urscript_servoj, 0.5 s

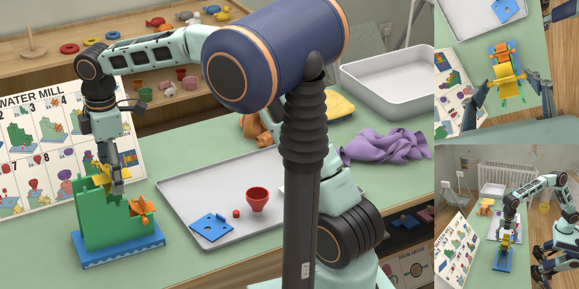R joints -24 33 26 78 -15 71 -46, 454 362 194, 0 0 -100, -99 -11 0, 92. Torso joints 274. Base. Camera -823 464 1070, 81 -22 -54, -29 -96 -3
servoj([-0.4116, 0.5820, 0.4550, 1.3686, -0.2605, 1.2461, -0.7971])
rq_move(85)
set_torso([0.274])
set_base([0.000, 0.000, 0.0000])

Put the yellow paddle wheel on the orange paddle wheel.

servoj([-0.4141, 0.6190, 0.4427, 1.4315, -0.2782, 1.1497, -0.7829])
rq_move(103)
